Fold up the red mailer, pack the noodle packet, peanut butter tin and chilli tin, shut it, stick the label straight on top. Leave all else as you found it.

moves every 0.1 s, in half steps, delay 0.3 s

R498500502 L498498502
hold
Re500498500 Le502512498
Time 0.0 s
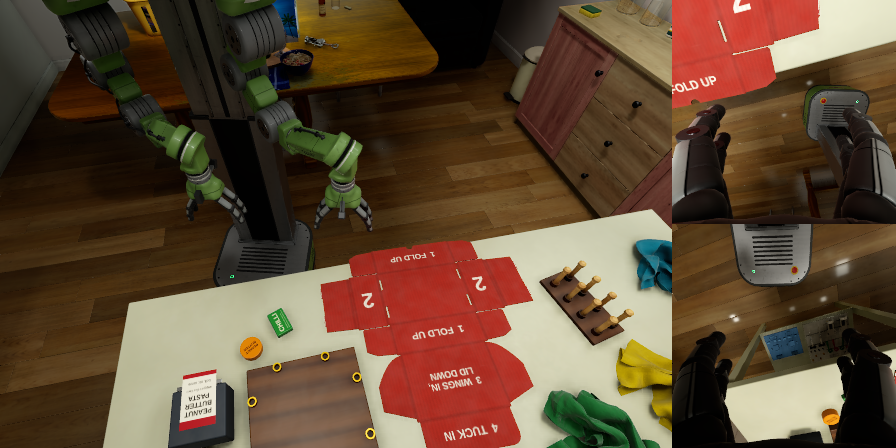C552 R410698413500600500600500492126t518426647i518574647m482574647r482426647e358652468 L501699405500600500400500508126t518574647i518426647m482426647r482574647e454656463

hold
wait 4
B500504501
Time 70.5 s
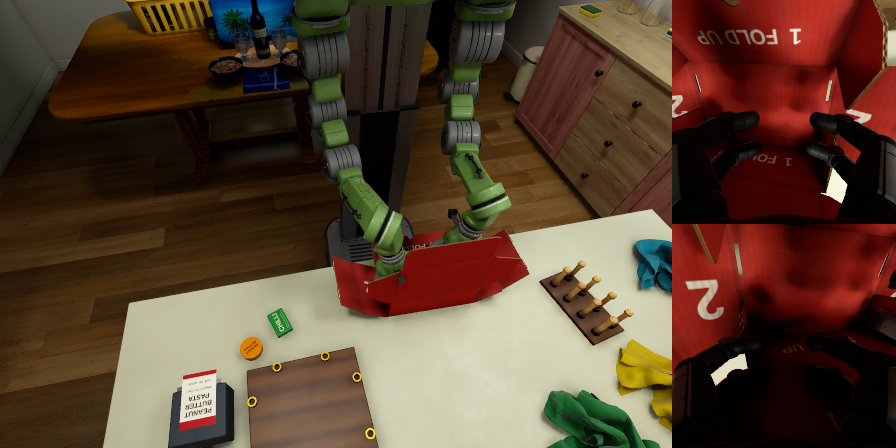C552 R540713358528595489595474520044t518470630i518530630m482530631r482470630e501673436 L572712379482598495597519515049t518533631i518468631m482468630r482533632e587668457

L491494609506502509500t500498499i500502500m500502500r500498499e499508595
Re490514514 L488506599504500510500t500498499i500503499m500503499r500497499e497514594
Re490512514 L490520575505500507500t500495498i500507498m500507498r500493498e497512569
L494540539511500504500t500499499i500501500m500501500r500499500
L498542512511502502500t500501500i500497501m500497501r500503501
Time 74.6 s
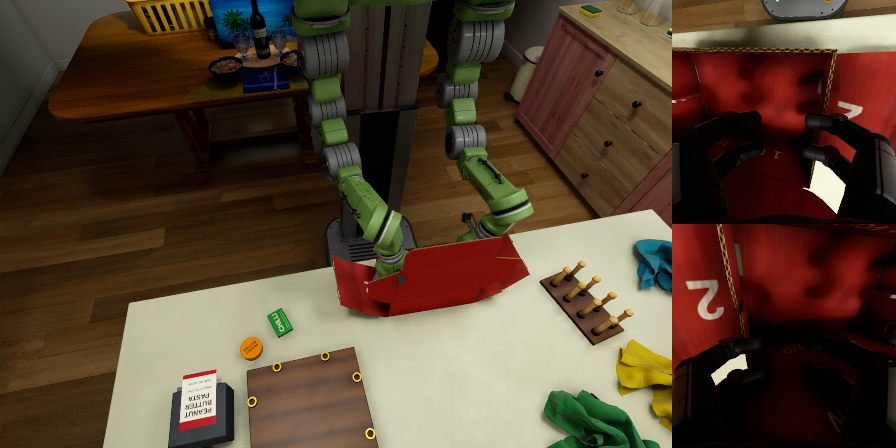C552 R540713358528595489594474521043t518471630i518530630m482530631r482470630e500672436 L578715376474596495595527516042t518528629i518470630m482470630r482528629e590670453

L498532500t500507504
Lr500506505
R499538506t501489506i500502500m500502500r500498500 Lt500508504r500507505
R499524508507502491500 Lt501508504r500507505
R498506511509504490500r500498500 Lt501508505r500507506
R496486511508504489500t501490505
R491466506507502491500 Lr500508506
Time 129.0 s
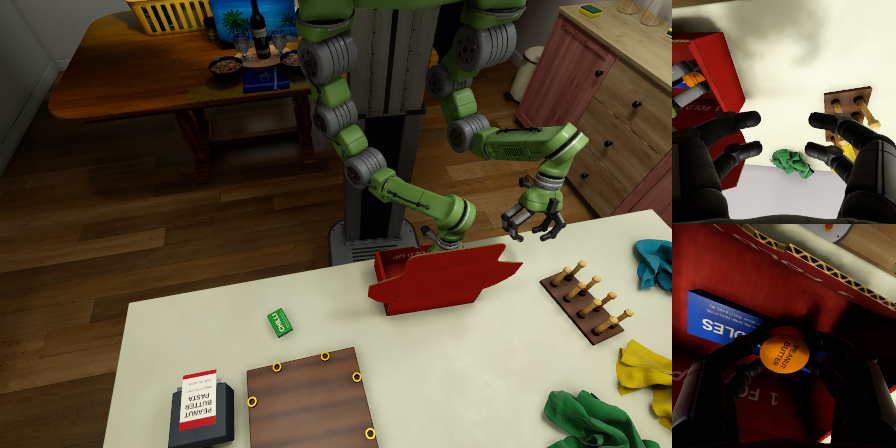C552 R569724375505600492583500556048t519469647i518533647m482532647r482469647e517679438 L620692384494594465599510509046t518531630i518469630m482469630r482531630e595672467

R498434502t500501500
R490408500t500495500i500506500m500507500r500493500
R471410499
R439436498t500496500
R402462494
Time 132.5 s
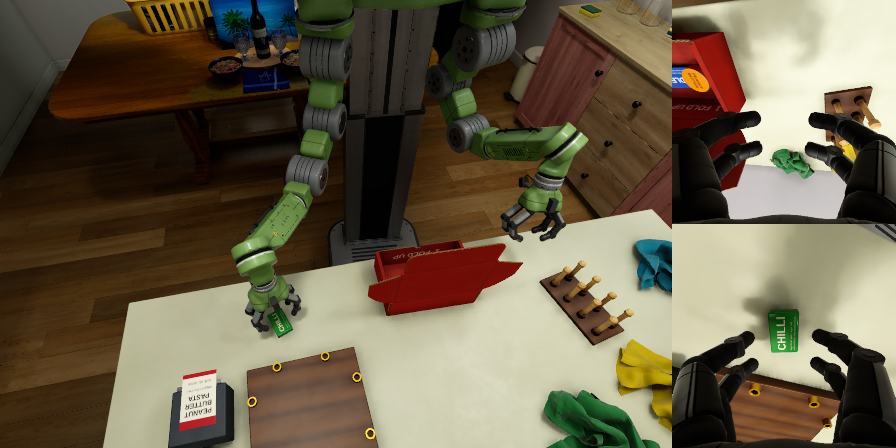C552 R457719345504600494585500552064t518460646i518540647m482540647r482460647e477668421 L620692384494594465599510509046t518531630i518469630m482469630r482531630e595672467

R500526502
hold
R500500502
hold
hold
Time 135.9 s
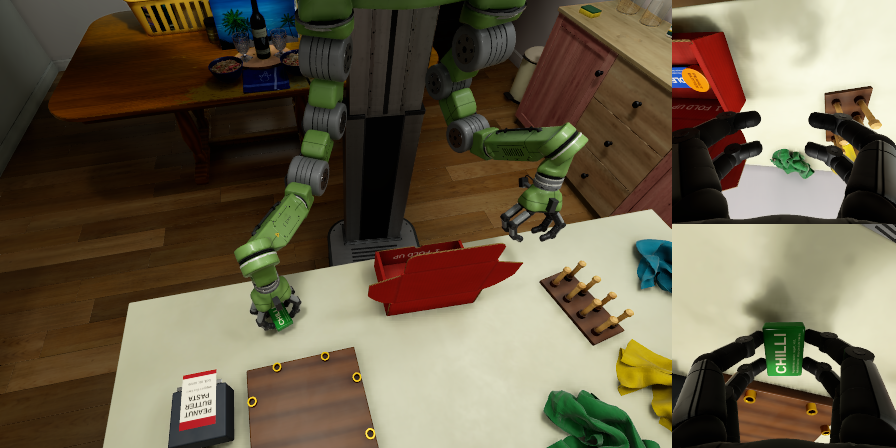C552 R459719346504600493585500553040t518472646i518528646m482528646r482472647e478670423 L620692384494594465599510509046t518531630i518469630m482469630r482531630e595672467

R606472552502498500500
R606472552502498498500
R606472552502498498500
R605474550
R607476547
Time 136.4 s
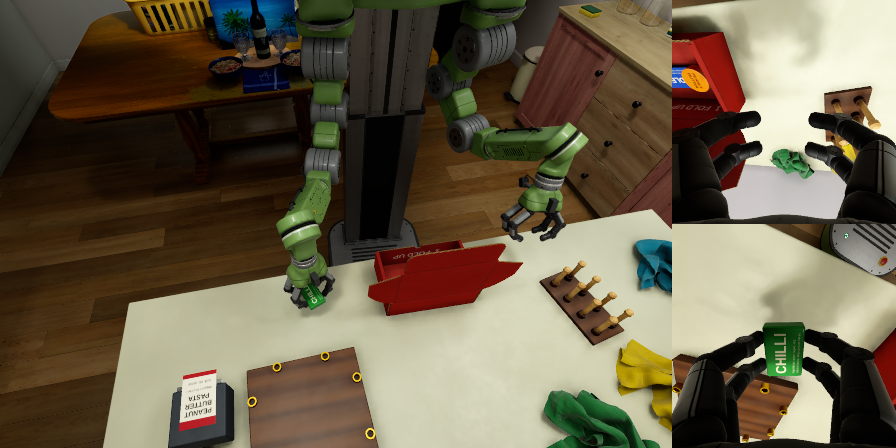C552 R482710357503600494584501554040t518472646i518528646m482528646r482472647e487671433 L620692384494594465599510509046t518531630i518469630m482469630r482531630e595672467

R609478545502498498500
R611484537
R614492528
R617498521502498500500
R616502515
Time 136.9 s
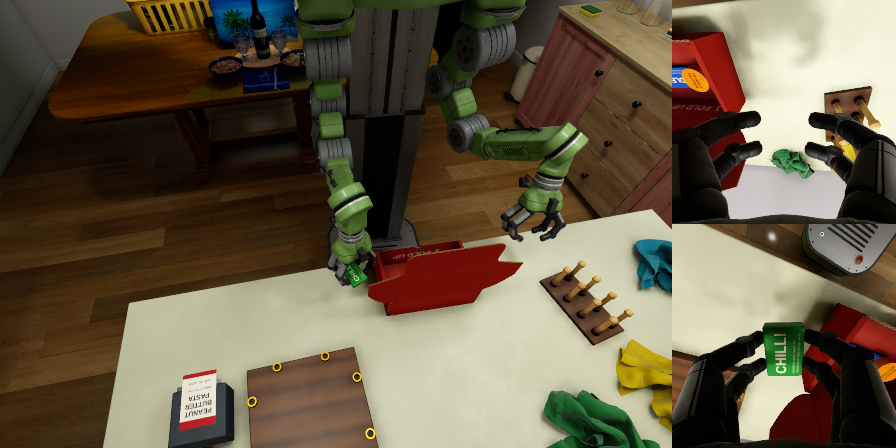C552 R509704369503600494584501555040t518472646i518528646m482528646r482472647e495671442 L620692384494594465599510509046t518531630i518469630m482469630r482531630e595672467

R607508513500498498500
R597516509500498498500
R572532504
R547546500500498498500
R522558496
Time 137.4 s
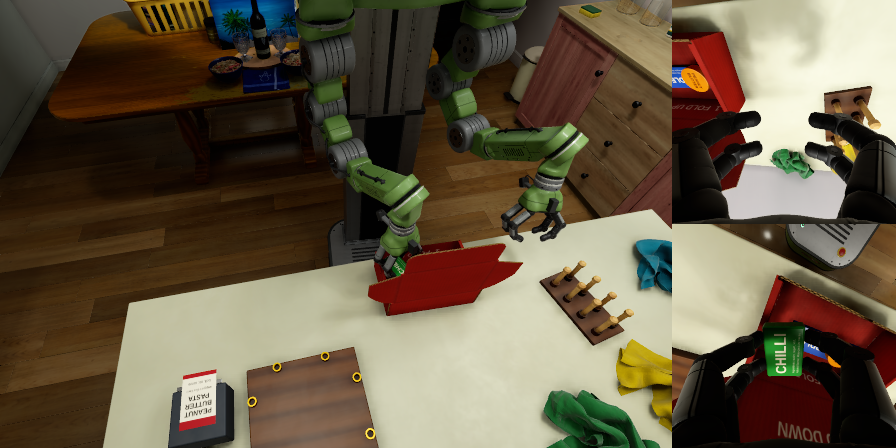C552 R538704373503600494583501556040t518472646i518528646m482528646r482472647e505671441 L620692384494594465599510509046t518531630i518469630m482469630r482531630e595672467

R507558493
R499550496
R496538501
R498530502
R498528502
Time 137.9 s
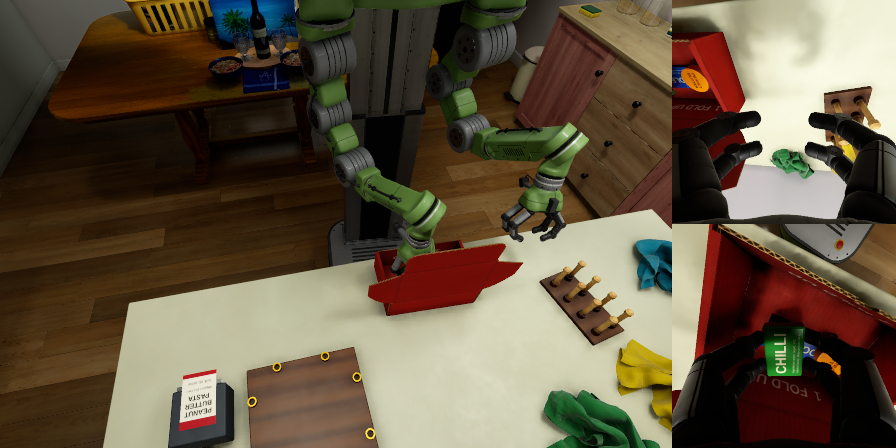C552 R548717372503600495582500557040t518472646i518528646m482528646r482472647e509678439 L620692384494594465599510509046t518531630i518469630m482469630r482531630e595672467

R498518502
hold
hold
hold
hold
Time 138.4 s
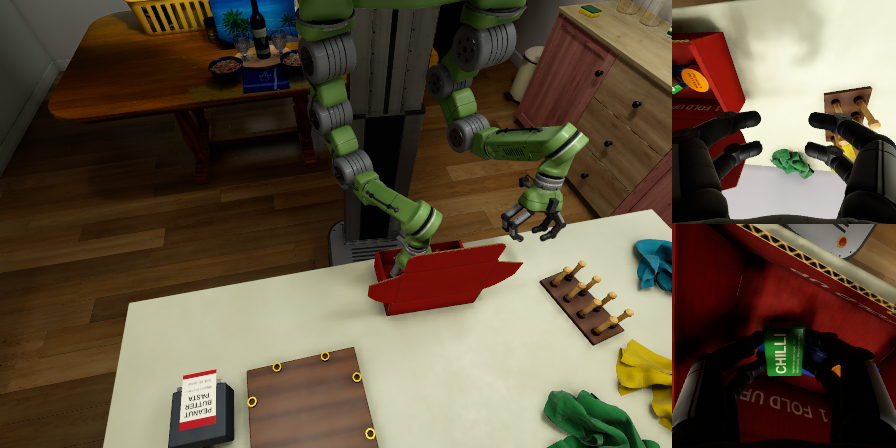C552 R547724372503600495582500557040t518472646i518528646m482528646r482472647e508682440 L620692384494594465599510509046t518531630i518469630m482469630r482531630e595672467

hold
R496498501
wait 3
Rt500504499i500493498m500493498r500507498
Rt500500499i500499500m500499500r500501500
Rt500499500i500501500m500501500r500499500
Rt500499500i500502500m500502500r500499500
Rt500498500i500502500m500502500r500498500
Rt500497500i500503500m500503500r500497500
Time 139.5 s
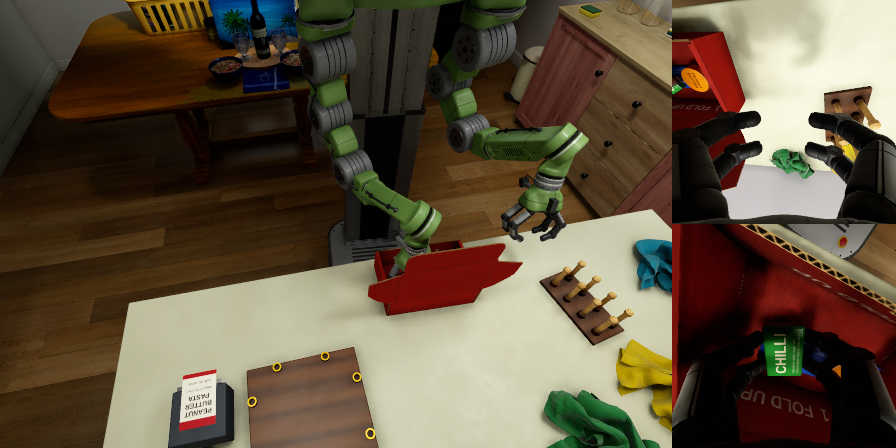C552 R547724372503600495582500557042t518471646i518529647m482529647r482471647e508682440 L620692384494594465599510509046t518531630i518469630m482469630r482531630e595672467

Rt500497500i500503500m500504500r500496500
Rt500497500m500503500
Ri500502500
hold
R498476502
R498436502
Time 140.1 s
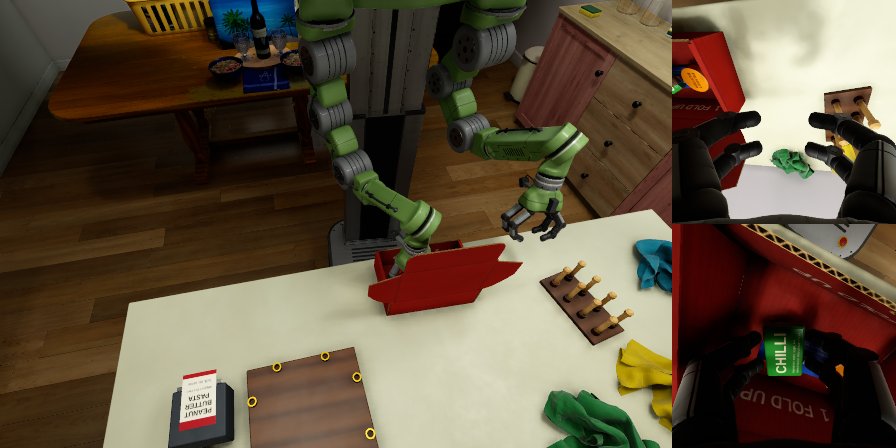C552 R547724372503600495582500557051t518467646i518533647m482534647r482466647e508682440 L620692384494594465599510509046t518531630i518469630m482469630r482531630e595672467

R493408505500504498500
R481404509502508498500
R460416517503516495500
R435432527503526493500
R430452530505528491500
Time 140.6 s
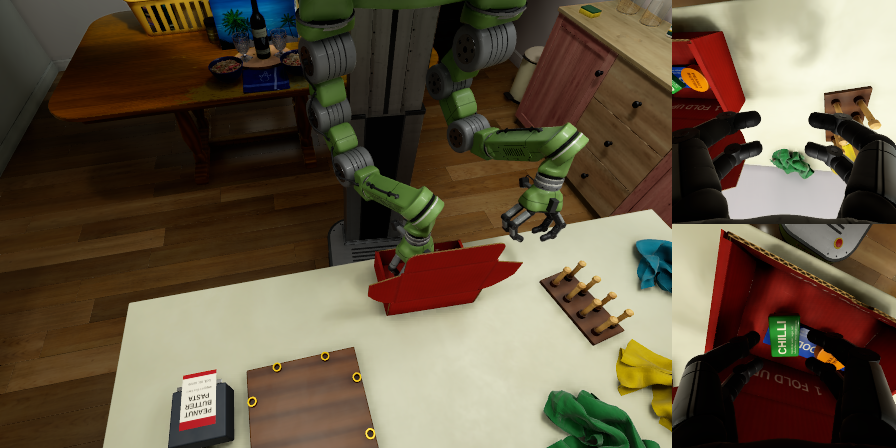C552 R546711372504600494583500555052t518466646i518534647m482534647r482466647e508678439 L620692384494594465599510509046t518531630i518469630m482469630r482531630e595672467

R443468525503522493500
R466482516504514497500
R487494506502506500500
hold
R500500502
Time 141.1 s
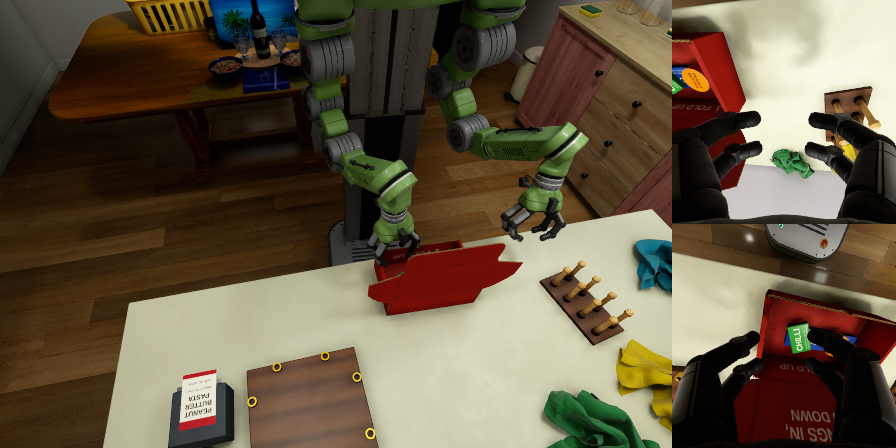C552 R533697378509599495592493538052t518466646i518534647m482534647r482466647e502670445 L620692385494594465599510509046t518531630i518469630m482469630r482531630e595672467

hold
Re497472509
R498498502
hold
R498488500e500488500 L500490502e500490498
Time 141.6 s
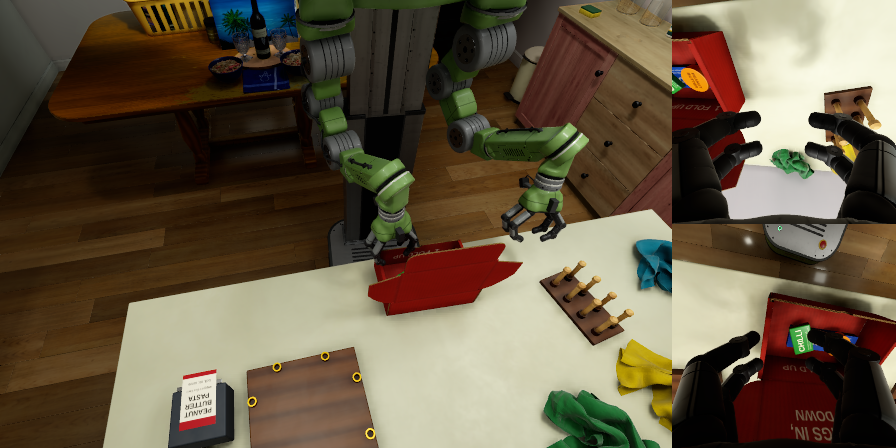C552 R532697378509599496593493537052t518466646i518534647m482534647r482466647e501668446 L620692384494594465599510509046t518531630i518469630m482469630r482531630e595672467

R498472500e500472500 L500472502e500472498
R498456502e500456500 L498456502e500456498
R499450504e500450500 L498448502e500450498
R499448504e500450500 L498448502e500450498
R500458502e500458498 L498456502e500456500
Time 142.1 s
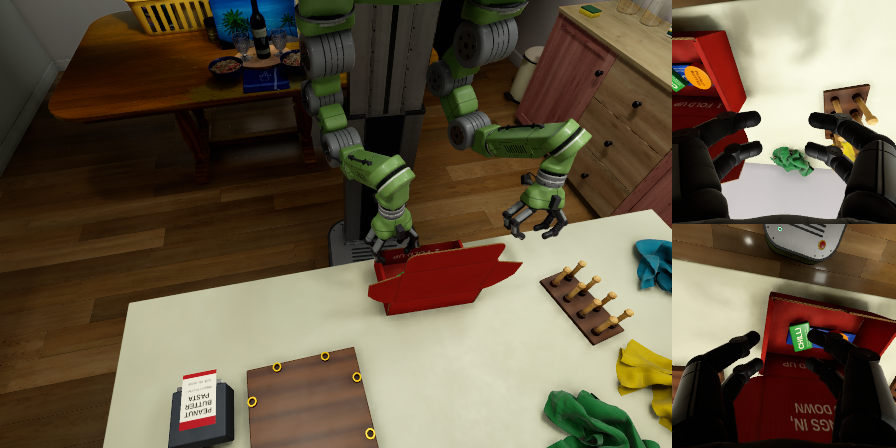C552 R532693378509599496593493537052t518466646i518534647m482534647r482466647e501665446 L620689384494594465599510509046t518531630i518469630m482469630r482531630e595670467

R500474500e500472498 L498474502e500472500
hold
hold
R498498502
hold
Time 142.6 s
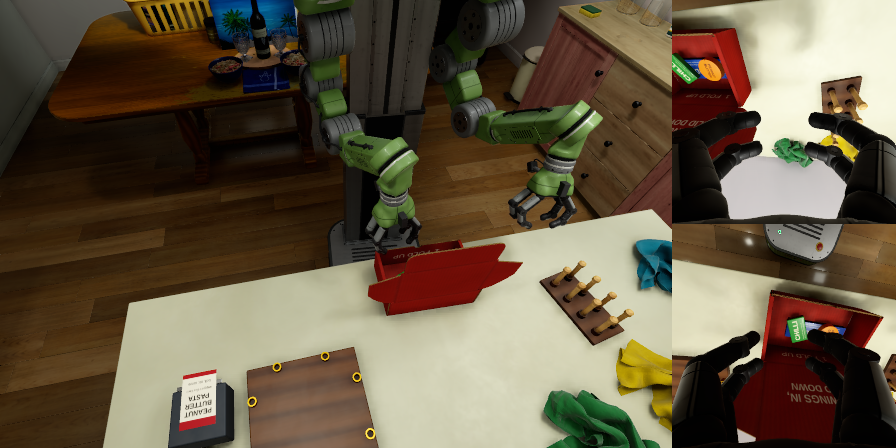C552 R532684378509600496593493537052t518466646i518534647m482534647r482466647e501654446 L620679385494594465599510509046t518531630i518469630m482469630r482531630e595658467

hold
B498500503
B490501513
B483501523
B483501523
hold
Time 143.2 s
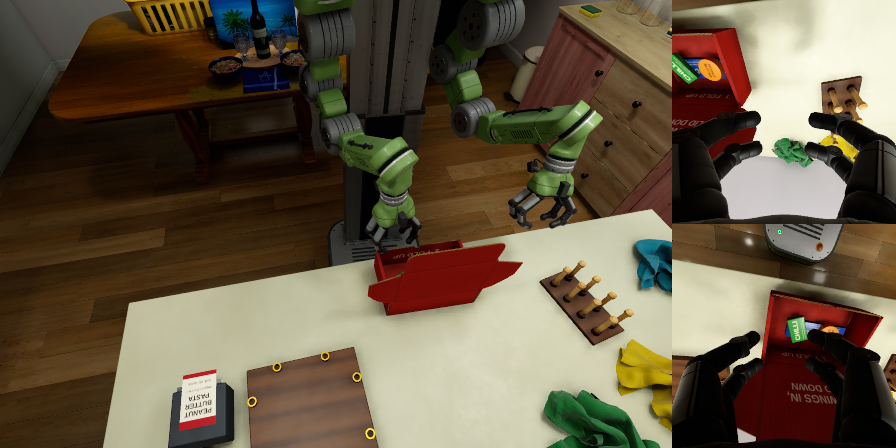C552 R532684378509599496593493537052t518466646i518534647m482534647r482466647e501654446 L620679385494594465599510509046t518531630i518469630m482469630r482531630e595659467

hold
hold
hold
hold
hold
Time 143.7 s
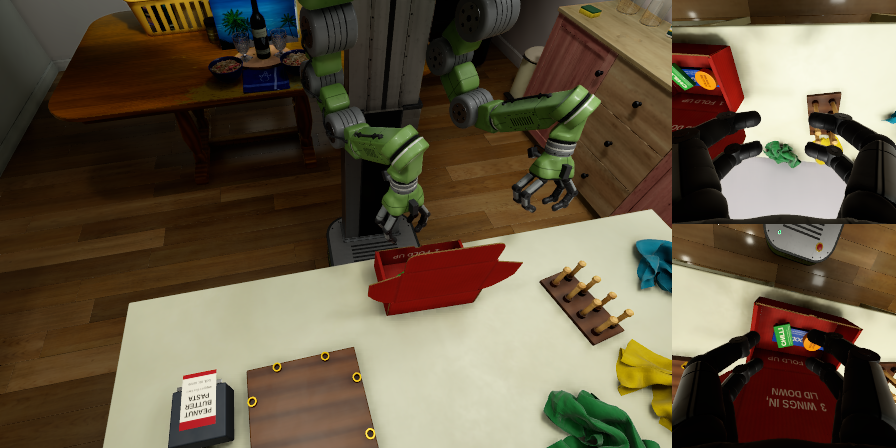C552 R538683386509599495591494542052t518466646i518534647m482534647r482466647e503654450 L626678397496593464598510514046t518531630i518469630m482469630r482531630e596659476

hold
hold
hold
hold
hold
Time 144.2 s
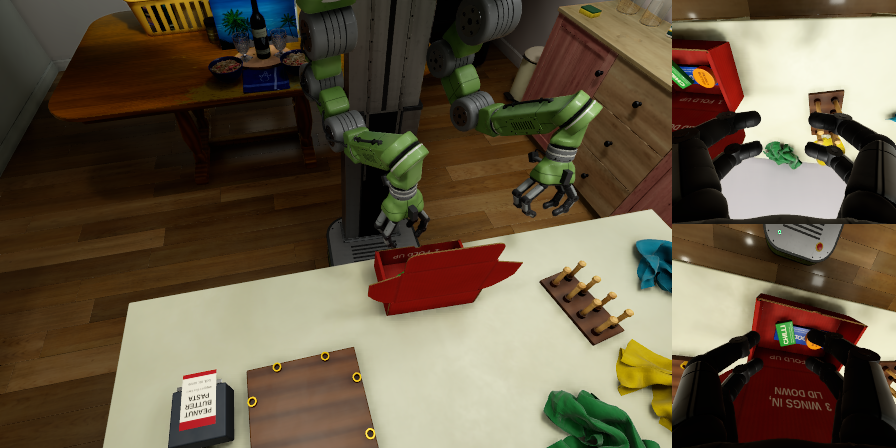C552 R538684383509599496591493542052t518466646i518534647m482534647r482466647e503654450 L625679394496594465599510514046t518531630i518469630m482469630r482531630e596658475

Rt500496502i500503501m500504501r500496501
Rt500485504i500514503m500515503r500485503
Rt500472503i500528502m500528502r500473502
Rt500469499i500533499m500532499r500471499
Rt500477497i500526497m500525497r500475497
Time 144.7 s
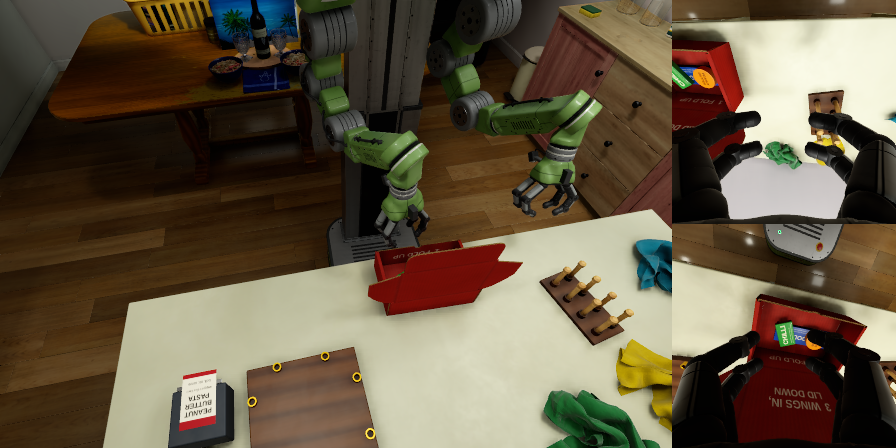C552 R538684383509600496591493542054t518465647i518535647m482535647r482465647e503654449 L625679394496594465599510514046t518531630i518469630m482469630r482531630e596659475

Rt500488497r500485497
Rt500494498
hold
Rt500499500
Rt500503500i500499500m500499500r500501500 Li500501500m500501500r500499500
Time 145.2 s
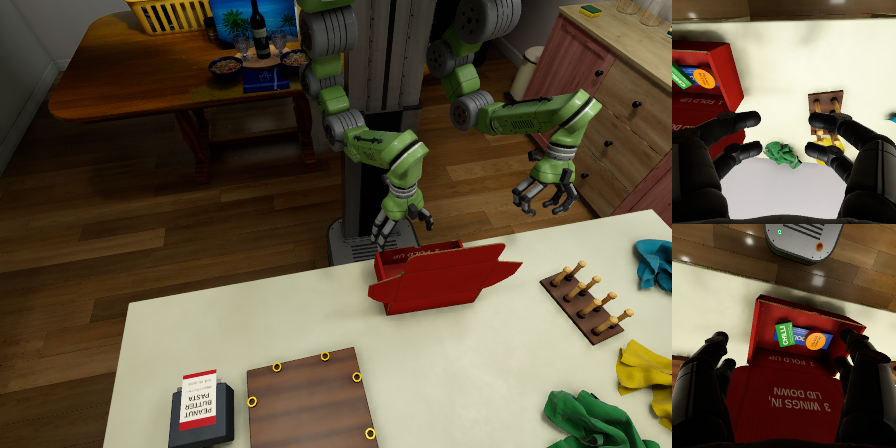C552 R538684384509599496591493542126t518428647i518572647m482572647r482429647e503654450 L625679394496594465599510514046t518531630i518469630m482469630r482531630e596659475

R494498501500494500500t500510500i500493500m500494500r500507500 L496498503500506498500t500496500i500505500m500505500r500495500
R489496498498488500500t500512500i500488500m500488500r500512500 L492498499502514498500
R481494493498476500500t500511500i500489500m500489500r500511500e492484501 L485498494501528496500t500495500i500505500m500505500r500495500e503498493
R472490488498466498500t500508500i500490500m500489500r500511500 L480496491503544493500t500496500i500504500m500504500r500495500
R463488486498458498500t500506500i500490500m500489500r500511500 L476496490505554493500t500497500m500504500
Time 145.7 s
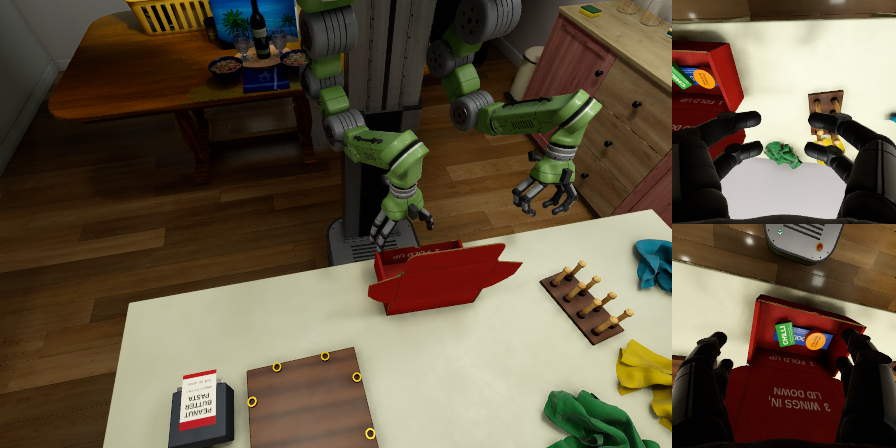C552 R538683384509600496590493543125t518430647i518571647m482571647r482429647e503654450 L625679395496594465599509513044t518531630i518470630m482470630r482530630e596659475

R461488484496452499500t500504500i500490500m500489500r500511500 L474496488505558491500t500497500
R461486482496450499500t500505500i500490500m500489500r500511500 L472496488505558491500t500501500i500503500m500502500r500498500
R459486482496452499500t500507500i500489498m500489496r500511496 L472496488505558491500i500500501m500500501r500500501
R459488484496452501500t500508500i500489494m500489492r500511491 L472494488505560491500t500500499i500501500m500501500r500499500
R461488484496452501500t500508499i500488488m500488486r500512485 L472494488505560491500t500495499i500506498m500506498r500494498
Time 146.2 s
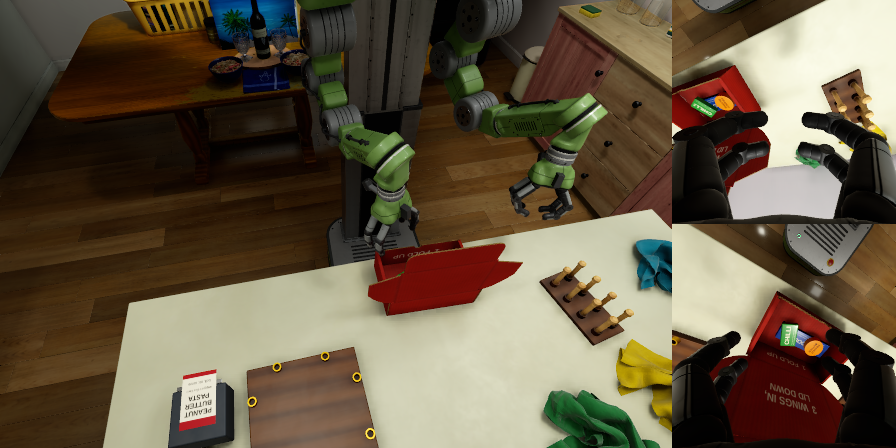C552 R530681380511599497572494569093t518444647i518553647m482552647r482448647e501649449 L620678392488595471597504475032t518524630i518476630m482477630r482523630e598656471

R466488477496452499500t500508496i500488486m500489488r500511488 L468494481505558491500t500498501i500499500m500499500r500501500
R472486466496452499500t500509493i500489490m500489492r500511493 L466494467505558493500i500498501m500498501r500502501
R489484445496452499500t500509490i500490495m500490497r500510498 L460488442503558493500t500501501i500497501r500503501
R505482422494454501500t500512488i500492499r500503499 L454486416503556493500
R519482408496456501500t500510491i500495499r500504499 L449484399503554491500
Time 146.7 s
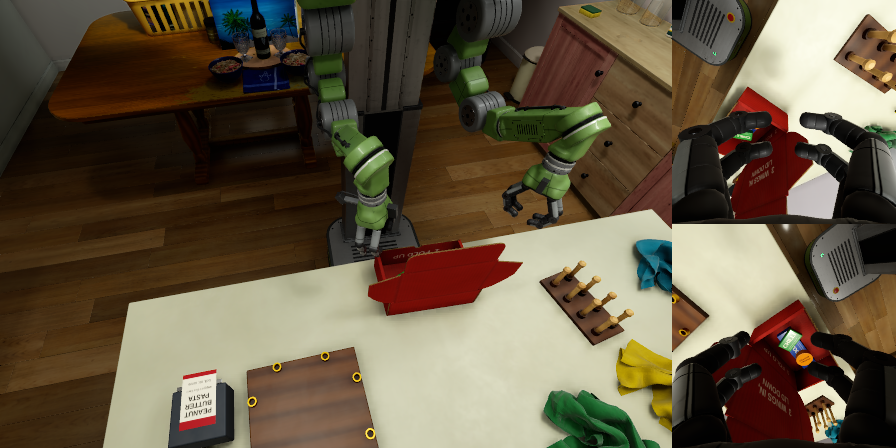C552 R521678375513599500536495593062t518456645i518534636m482533634r482467633e498643446 L613678388484597483571500429026t518522630i518480629m482480629r482520629e599651464

R525482403496458499500t500508495 L450484393503550491500
R521484420496466499500t500505499 L457484410501540494500
R516488447496478499500t500502501r500501500 L470486440499528496500
R508492476496488499500t500501500 L483490472498514498500
Rt500503499 L493492495
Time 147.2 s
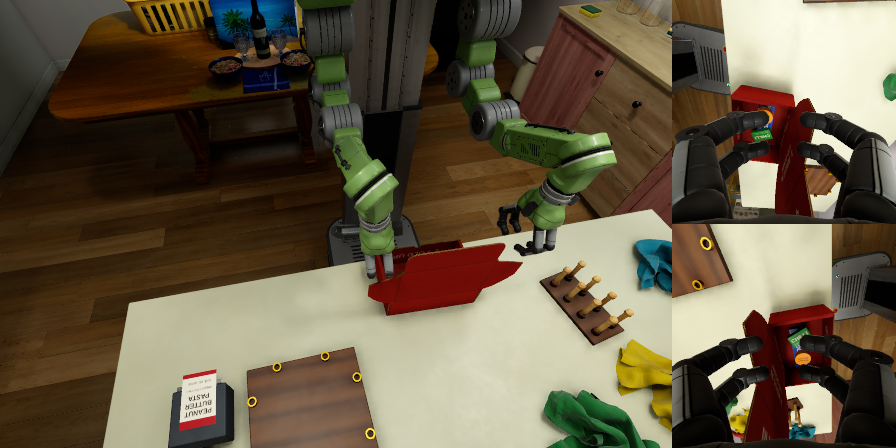C552 R522675355513599503496497600035t518472631i518523631m482523631r482476631e501634427 L601675367485599496528500404030t518523631i518477631m482477631r482523631e598643440

L499496504498500500500
R501496504
R502500500
R500514500 L502512502
R500532502i500499500m500498499r500501500 L503530506t500497500i500501500m500501500r500499500e501518508
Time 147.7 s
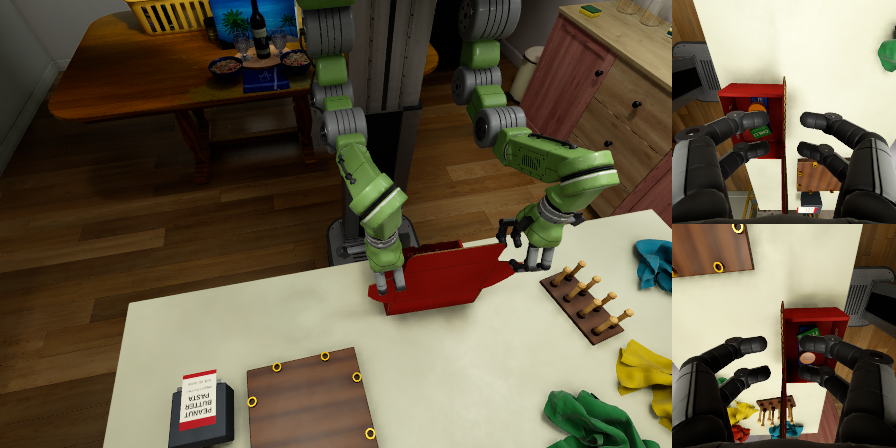C552 R524673348514599503485500599030t518477631i518523630m482523631r482477630e502631420 L597673359486599498515500401030t518523631i518477631m482477631r482523631e597640431

R499544504t500504500i500495500m500494499r500505500e500516500 L501544508t500493500i500505500m500505500r500495500e500524510
R501544506m500495500e500504502 L501544506t500494500e499524508
R499542504t500504500i500495500m500495500r500505500 L501544504i500505500m500505500r500495500e499524506
R499544504t500503500i500495500m500495500r500505500e500512500 L501544504t500498500i500505500m500505500r500495500e499520506
R498534502i500495500m500495500r500505500 L498532502i500505500m500505500r500495500e499514504
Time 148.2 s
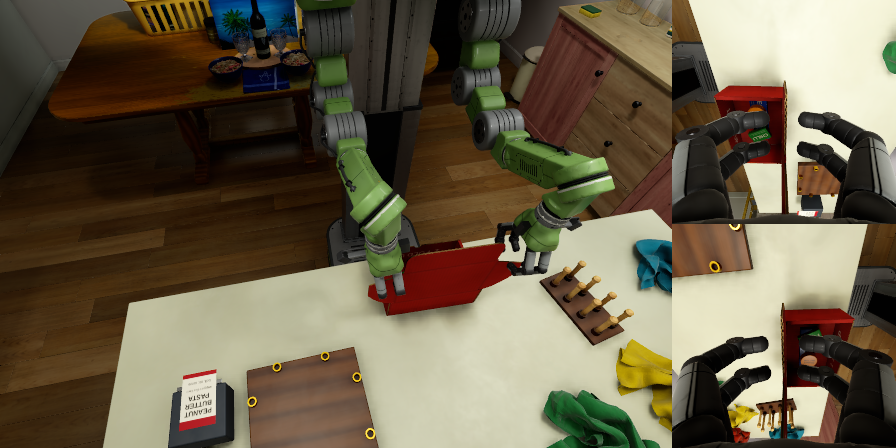C552 R524679348514599503485499599028t518478630i518522630m482521630r482478630e502634421 L597679359486599498515500401026t518520631i518478631m482478631r482522631e597643433

Rt500503500i500495500m500495500r500505500 L498512502t500498500i500505500m500505500r500495500
Rt500503500i500495500m500495500r500505500 Lt500497500i500505500m500505500r500495500
Rt500504500i500495500m500495500r500505500 Lt500496500i500505500m500505500r500495500
Rt500504500i500495500m500495500r500505500 Lt500496500i500505500m500505500r500495500
Rt500504500i500495500m500495500r500505500 L500498502t500496500i500505500m500505500r500495500
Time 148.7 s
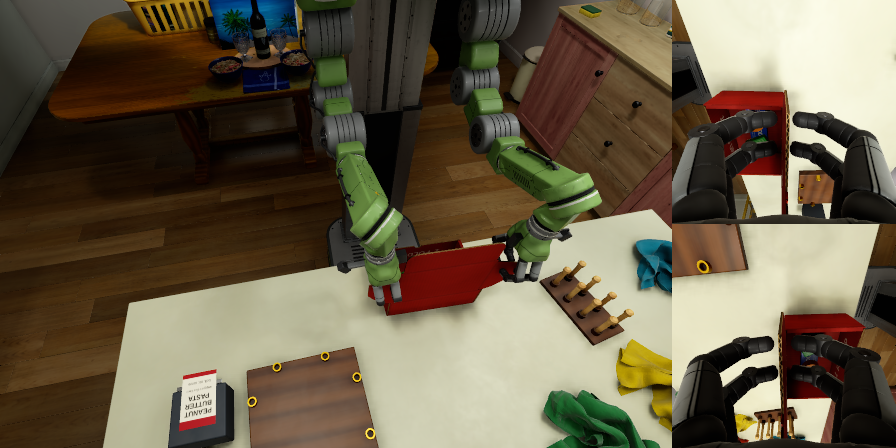C552 R524688348514599503485499599015t518483630i518514630m482513631r482486631e502636422 L597688359486599498515500401013t518515631i518486631m482486631r482514631e597647434

Rt500504500i500495500m500495500r500505500 Lt500496500i500505500m500505500r500499500
Rt500504500i500495500m500500499r500500499 Lt500496500i500501500m500504500r500501500
R500500502t500504500i500500499m500501499r500500499 Lt500499499i500502499m500502499r500497499
Rt500502498i500496497m500494497r500506497 Lt500496496i500508495m500508494r500490494
Rt500505496i500490494m500488494r500512494 Lt500493494i500513491m500513491r500485491
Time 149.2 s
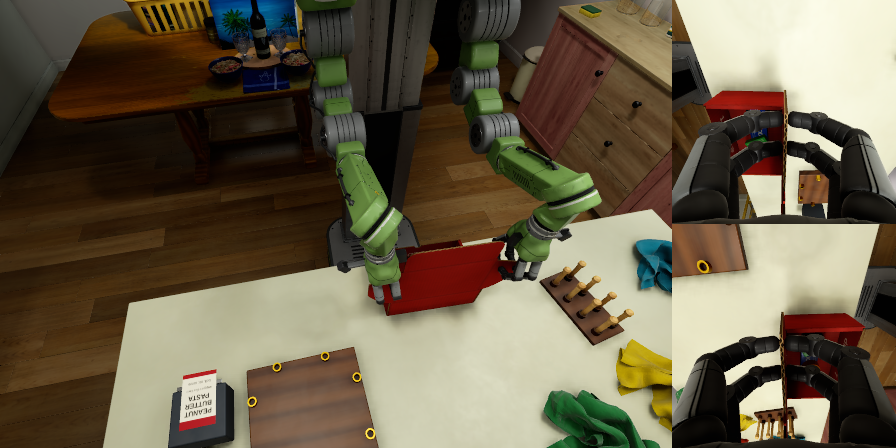C552 R524687348514599502485500599002t518490631i518507631m482508631r482492631e502636422 L597687359486599498515500401001t518509631i518493631m482493631r482509631e597647434

Rt500508494i500484490m500483490r500516490 Lt500491493i500515489m500515489r500483489
Rr500516490 Lt500492494i500514490m500515490r500484490
hold
Lt500492495i500514491
hold
hold
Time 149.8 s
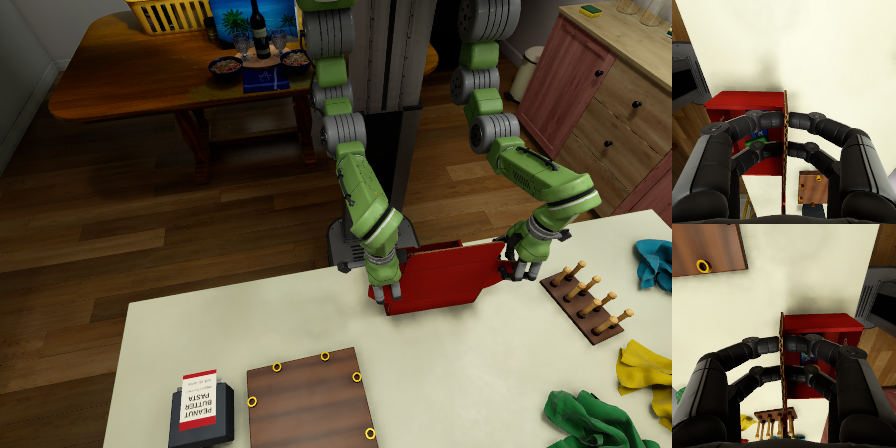C552 R524688348514599503485500599000t518492630i518506630m482507630r482492630e502636422 L597688359486599498515500401000t518508630i518494630m482494630r482508630e597647434

hold
L498496502
hold
L499496504
L499496504
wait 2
R499498506500508500500 L499496504500494500500
R500498510498518500500 L497496507500484500500
R500498514498530502500 L496496511500472500500
R503498516500536502500 L494496515500464500500
